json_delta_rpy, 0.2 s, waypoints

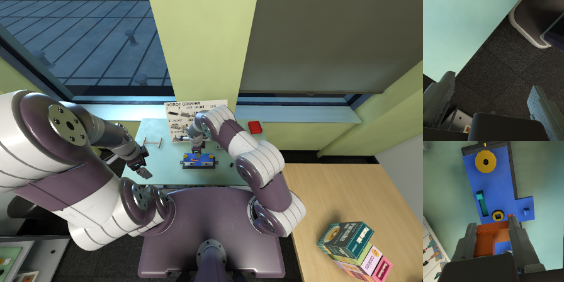R 415 81 144, 0 -1 -100, -100 3 0, 37. L 243 287 348, 0 0 -100, -87 -49 0, 94. Base. Head 0 58. Camera 11 2 915, 53 0 -85, 0 -100 0

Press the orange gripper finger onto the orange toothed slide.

{"right": {"position": {"x": -13.2, "y": 38.2, "z": -13.9}, "rotation": {"roll": 0.4, "pitch": 0.1, "yaw": 1.0}, "grip": 0.29}, "left": {"position": {"x": 0.0, "y": 0.2, "z": -0.1}}, "base": {"forward": 0.0, "left": -0.2, "turn_left": 0.0}}
